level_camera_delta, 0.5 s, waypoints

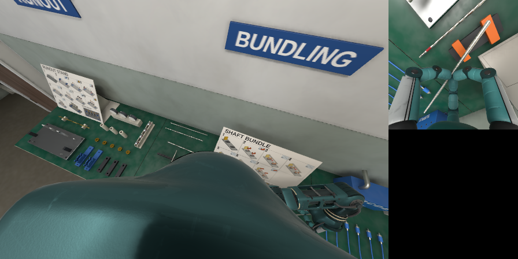R 512 724 -58, -1 100 0, -3 0 100, 4, tips 0 -13 136, 7 4 137, -8 4 137. Base. Camera 1574, 0 88 47, 100 0 0

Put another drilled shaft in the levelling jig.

R500436500500500499497t500504498i496498497m504498496 B500500500
